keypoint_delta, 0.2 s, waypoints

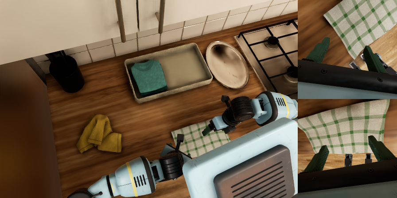R 288 961 297, -24 97 -9, 92 25 31, 89. L 133 974 211, 26 87 43, 86 0 -52, 76. Base. Camera 1944, 0 91 42, 100 -1 0

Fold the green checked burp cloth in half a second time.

R468501486519518511535493508 L505503489511497500488497509 B500500500
